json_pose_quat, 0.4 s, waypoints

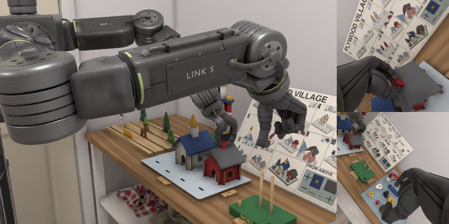R 501 -401 1047, 0 0 -100, 83 56 0, 24, tips 13 14 91, 14 65 91, 5 36 62, -9 34 55, -18 33 50. L 564 24 893, -8 27 -96, -95 -31 -1, 13, tips 12 -25 104, 20 -51 105, 6 -51 106, -8 -36 47, -18 -35 43. Base. Camera 203 -954 1280, 19 94 -27, 98 -21 -4
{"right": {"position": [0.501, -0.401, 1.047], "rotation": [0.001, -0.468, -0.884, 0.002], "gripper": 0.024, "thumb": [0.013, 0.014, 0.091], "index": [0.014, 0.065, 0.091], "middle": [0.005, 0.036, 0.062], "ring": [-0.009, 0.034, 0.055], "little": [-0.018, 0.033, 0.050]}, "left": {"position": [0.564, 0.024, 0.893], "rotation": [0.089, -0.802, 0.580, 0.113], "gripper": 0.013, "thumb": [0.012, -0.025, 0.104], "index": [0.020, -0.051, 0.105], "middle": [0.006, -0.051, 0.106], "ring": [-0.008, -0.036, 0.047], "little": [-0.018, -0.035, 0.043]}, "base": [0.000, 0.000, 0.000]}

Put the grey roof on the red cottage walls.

{"right": {"gripper": 0.025, "thumb": [0.013, 0.013, 0.091], "middle": [0.005, 0.037, 0.062], "little": [-0.018, 0.033, 0.049]}, "left": {"position": [0.565, 0.025, 0.875], "rotation": [0.088, -0.803, 0.577, 0.117], "gripper": 0.000, "thumb": [0.013, -0.048, 0.095], "index": [0.019, -0.040, 0.101], "middle": [0.005, -0.039, 0.100], "ring": [-0.008, -0.035, 0.048], "little": [-0.018, -0.034, 0.043]}}
